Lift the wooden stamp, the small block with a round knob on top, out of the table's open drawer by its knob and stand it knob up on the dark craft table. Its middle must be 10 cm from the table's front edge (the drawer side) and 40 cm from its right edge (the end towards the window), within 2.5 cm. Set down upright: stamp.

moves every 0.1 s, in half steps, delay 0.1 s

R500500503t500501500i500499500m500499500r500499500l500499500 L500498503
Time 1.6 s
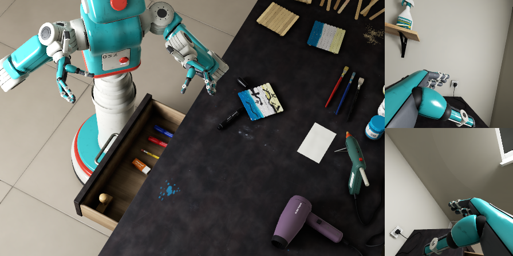C559 R452816464585514450448507415063t510492581i514569582m503570583r492570580l481569568e397848497 L523833476486523404411539522063t510508581i514431582m503430583r492430580l481431568e537876529

R503512500500498508500t500512501i500488501m500488500r500488500l500491504
R506534497500498521500t500512501
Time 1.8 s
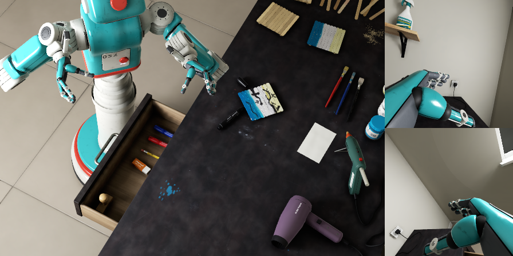C559 R452816464585514450448507415063t510493581i514569582m503570583r492570580l481568568e397848497 L523833476486523404411539522063t510508581i514431582m503430583r492430580l481431568e537876529

R514556494500496535500t500506500i500495500m500490500r500490500l500492503
R519574491501494547500t500503500i500497500
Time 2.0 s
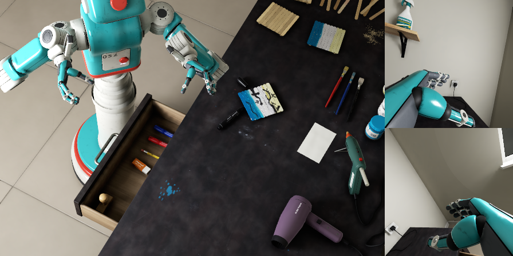C559 R453821463584523450449501414047t510503582i514559583m503560583r492560580l481561571e396849497 L523832476486523404411539522063t510508581i514431582m503430583r492430580l481431568e537876529

R525584488502492554500t500504500 L500500503
R529588486503492557500t501517499i500491500m500496500
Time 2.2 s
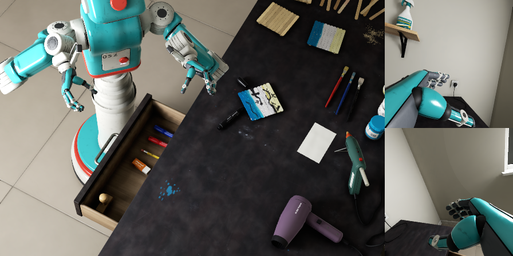C559 R454827462581534452451495413046t510503582i514559583m503558583r492558580l481559572e396851496 L523832476486523404411539522063t510508581i514431582m503430583r492430580l481431568e537876529

R533590487501492558500t500506500i500498500m500498500
R535590489501494558500t501516497i500492499m500495499
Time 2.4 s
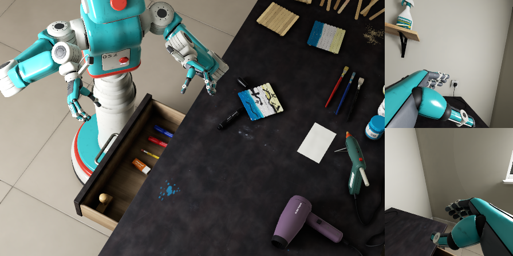C559 R457837461574550455455487412039t510507582i514556583m503557583r492557580l481558572e397853495 L523833476486523404411539522063t510508581i514431582m503430583r492430580l481431568e537876529

R536592490500494557500t499492500i500503500m500502500
R536592493501492558500
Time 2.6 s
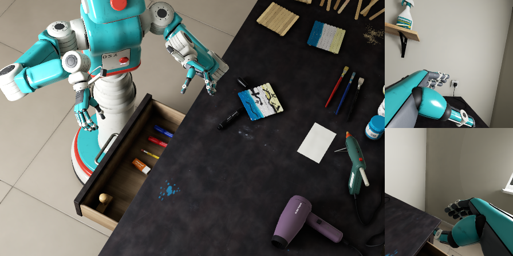C559 R461850459559568457462476410027t511516581i514552583m503554582r492557581l481558572e400854493 L523833476486523404411539522063t510508581i514431582m503430583r492430580l481431568e537876529

R535594494501492558500i500505500
R534596496501492558500m500501500
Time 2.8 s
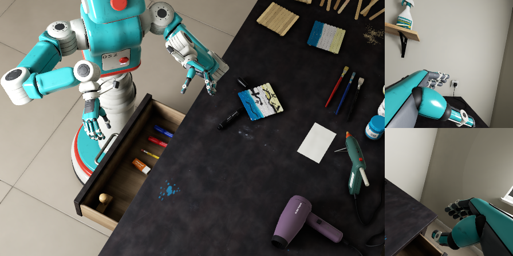C559 R465860458545580459471470409038t510508582i514555583m503556583r492557581l481558572e403855491 L523833476486523404411539522063t510508581i514431582m503430583r492430580l481431568e537876529

R531598496501492558500
R531596496501492558500
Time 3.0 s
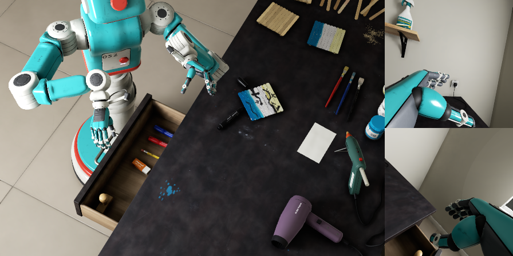C559 R468871457528588461481465408041t509506582i514556583m503557583r492557581l481558572e408857489 L523833476486523404411539522063t510508581i514431582m503430583r492430580l481431568e537876529

R528598493500492557500
R524598492500494557500e562510492
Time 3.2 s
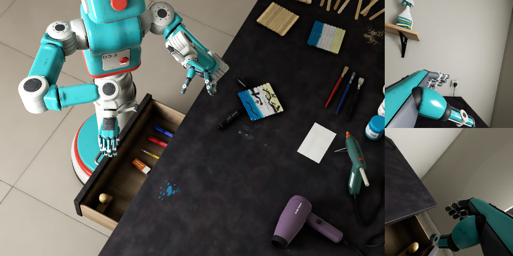C559 R471881456510592462491463408042t509505582i514557583m503557583r492557581l481558572e414859487 L523833476486523404411539522063t510508581i514431582m503430583r492430580l481431568e537876529

R516598488501494558500e566506496
R511596483501494558500e565510500
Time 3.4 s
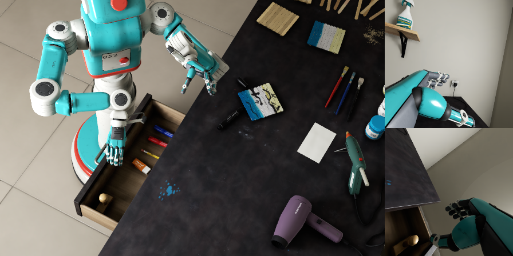C559 R473889455496592462499462407042t509505582i514557583m503557583r492557581l481558572e421861486 L523833476486523404411539522063t510508581i514431582m503430583r492430580l481431568e537876529

R502592480502492554500e560522503
R492584479502494548500
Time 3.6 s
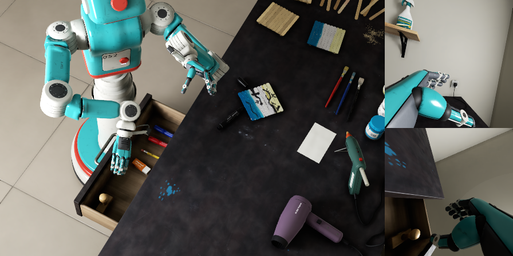C559 R473900453477590463509464407042t509505582i514557583m503557583r492557581l481558572e428862486 L523833476486523404411539522063t510508581i514431582m503430583r492430580l481431568e537876528

R485568481500496538500
R481552482500496527500
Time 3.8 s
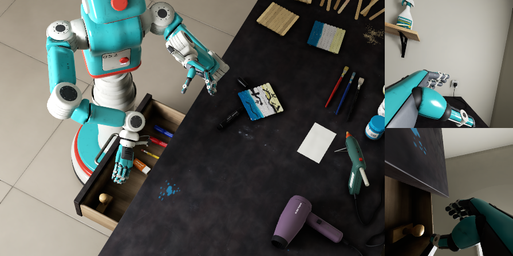C559 R472911450459583463519468407042t509505582i514557583m503557583r492557581l481558572e433865486 L523833476486523404411539522063t510508581i514431582m503430583r492430580l481431568e537876529

R484532488501496514500
R490514496
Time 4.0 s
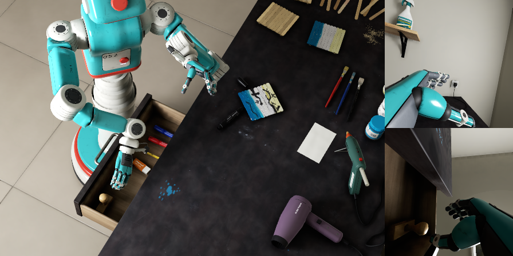C559 R471914449454580462522469408042t509505582i514557583m503557583r492557581l481558572e435868487 L523833476486523404411539522063t510508581i514431582m503430583r492430580l481431568e537876529

hold
hold
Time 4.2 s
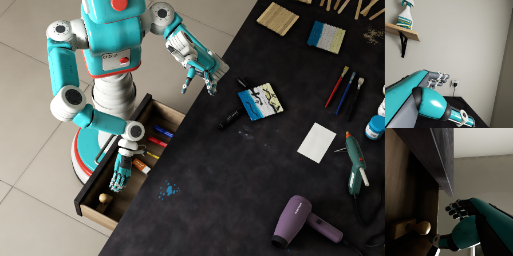C559 R470916448452579462524470408042t509505582i514557583m503557583r492557581l481558572e435869487 L523833476486523404411539522063t510508581i514431582m503430583r492430580l481431568e537876529

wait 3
R497496503
hold
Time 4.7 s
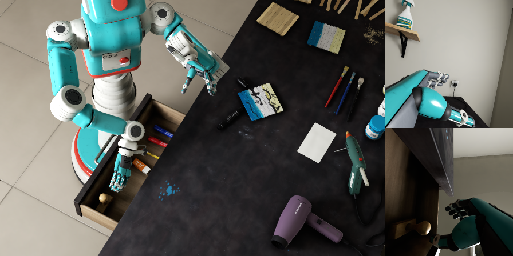C559 R470916448452579462524470408042t509505582i514557583m503557583r492557581l481558572e435869487 L523833476486523404411539522063t510508581i514431582m503430583r492430580l481431568e537876529

hold
R496500502
R486512495
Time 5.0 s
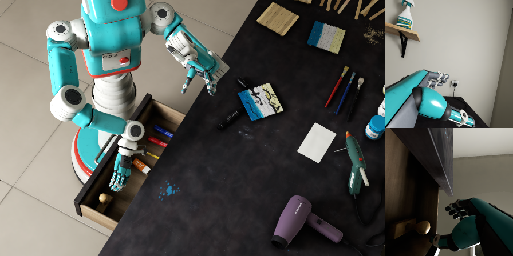C559 R469916448452579462524470408042t509505582i514557583m503557583r492557581l481558572e435868487 L523833476486523404411539522063t510508581i514431582m503430583r492430580l481431568e537876529

R475526488
R471534484
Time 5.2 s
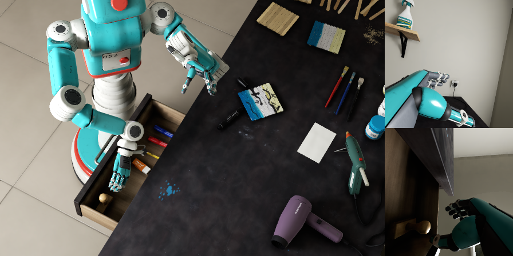C559 R469917447452579462524470408042t509505582i514557583m503557583r492557581l481558572e434869487 L523833476486523404411539522063t510508581i514431582m503430583r492430580l481431568e537876529

R470538483
R474534484
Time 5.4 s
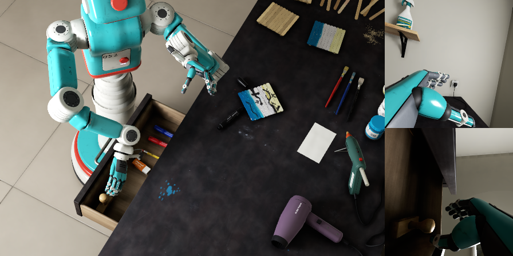C559 R466921446452579462523470408042t509505582i514557583m503557583r492557581l481558572e433871487 L523833476486523404411539522063t510508581i514431582m503430583r492430580l481431568e537876529

R477530487
R483524489
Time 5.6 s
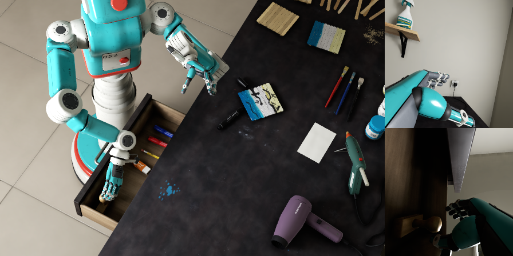C559 R464924444452579462524470408042t509505582i514557583m503557583r492557581l481558572e432873487 L523833476486523404411539522063t510508581i514431582m503430583r492430580l481431568e537876529

R485516492
R491508498
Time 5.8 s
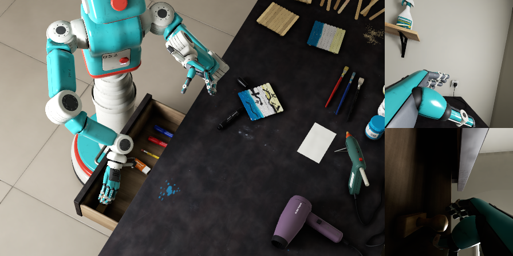C559 R461928442452579462524470408042t509505582i514557583m503557583r492557581l481558572e431875487 L523833476486523404411539522063t510508581i514431582m503430583r492430580l481431568e537876529

hold
hold
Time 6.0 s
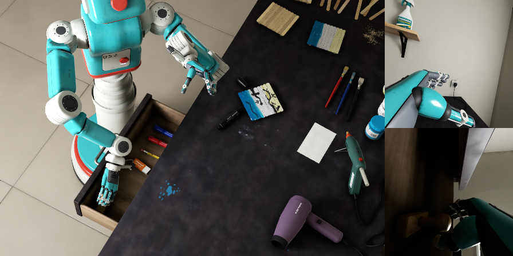C559 R460929442452579462523470408042t509505582i514557583m503557583r492557581l481558572e431875487 L523833476486523404411539522063t510508581i514431582m503430583r492430580l481431568e537876529

hold
Rt501512500i500488500m500488500r500488500l500487500
Rl500486500
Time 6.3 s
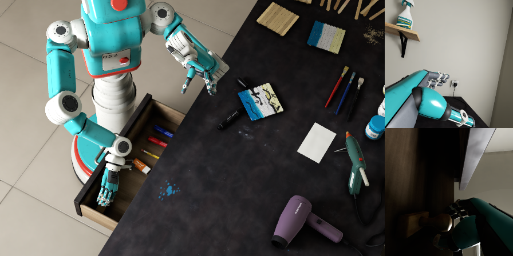C559 R460929442452579462523470408041t509505582i514556583m503557583r492557581l481558572e431875487 L523833476486523404411539522063t510508581i514431582m503430583r492430580l481431568e537876529

Rt500512500i500488500m500488500r500488500l500488500
Rt500511500i500492500m500491500r500491500l501495500
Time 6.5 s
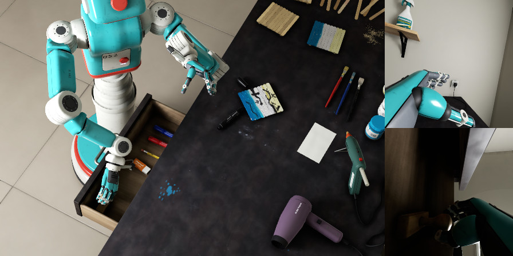C559 R460929442452579462524470408023t510514582i514547583m503547583r492547581l481546572e431875487 L523833476486523404411539522063t510508581i514431582m503430583r492430580l481431568e537876529

Rt500501500i500498500m500499500l500496500
Rt501506498i500496499m500499499
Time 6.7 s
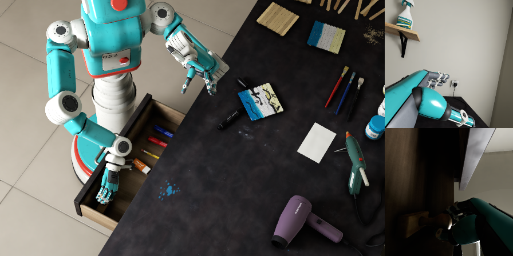C559 R460929442452579462524470408021t510515583i514546584m502545584r492543581l482544572e431875487 L523833476486523404411539522063t510508581i514431582m503430583r492430580l481431568e537876529

R499492501
R501480501t501510498i500493499m500495499r500495499l500495500
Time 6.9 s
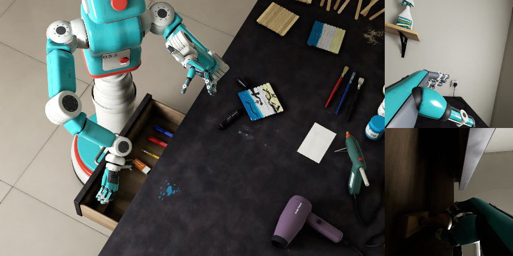C559 R460929442452579462523470408022t510514583i514546584m502546584r492541581l481542572e431875487 L523833476486523404411539522063t510508581i514431582m503430583r492430580l481431568e537876529

R504464501
R507452501 L497498503
